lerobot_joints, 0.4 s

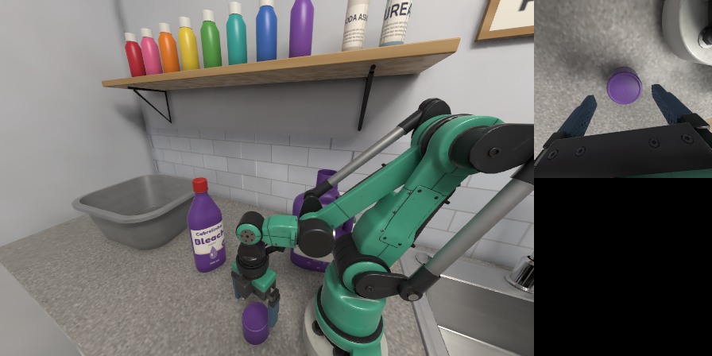R joints -17 -21 135 0 91 -61, 162 48 71, -1 0 -100, -98 22 1, 76. Camera 39 256 427, 40 -85 -35, -91 -42 0
{"j1.pos": -16.5, "j2.pos": -20.6, "j3.pos": 134.9, "j4.pos": 0.1, "j5.pos": 90.7, "j6.pos": -60.9, "grip.pos": 100}

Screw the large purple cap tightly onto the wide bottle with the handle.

{"j1.pos": -16.5, "j2.pos": -19.3, "j3.pos": 136.5, "j4.pos": 0.1, "j5.pos": 90.8, "j6.pos": -92.0, "grip.pos": 100}
